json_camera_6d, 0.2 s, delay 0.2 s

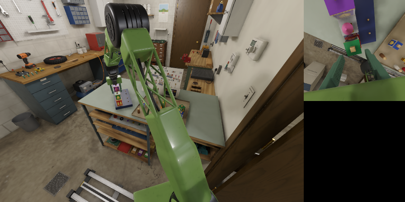R -300 -78 936, 0 79 61, 94 -21 27, 58. Base. Head -14 38. Camera 691, 0 -79 -61
{"arm": {"position": [-0.300, -0.078, 0.936], "rotation": [-0.341, -0.578, 0.741, 0.940, -0.209, 0.270], "gripper": 0.058}, "base": [0.000, 0.000, 0.000], "head": [-0.250, 0.661]}

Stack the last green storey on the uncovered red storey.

{"arm": {"position": [-0.218, -0.074, 0.929], "rotation": [-0.368, -0.573, 0.732, 0.930, -0.225, 0.291], "gripper": 0.061}, "base": [0.000, 0.000, 0.000], "head": [-0.252, 0.660]}
